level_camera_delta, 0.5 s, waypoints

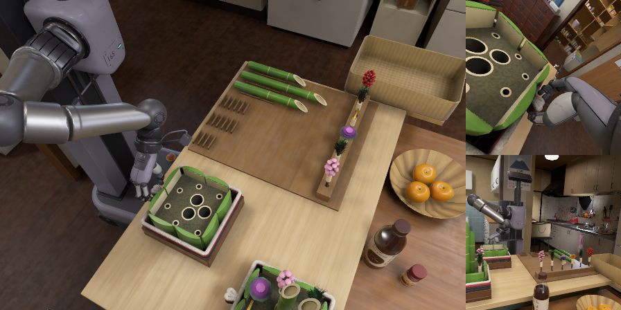R -230 776 424, 10 99 -6, -47 -1 -88, 36, tips 12 15 104, 20 64 105, 6 64 105, -8 34 55. Base. Camera 851, -4 83 56, 100 4 0

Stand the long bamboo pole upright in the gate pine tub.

R489416506500500500501t500500500i500500500m500500500r500500500
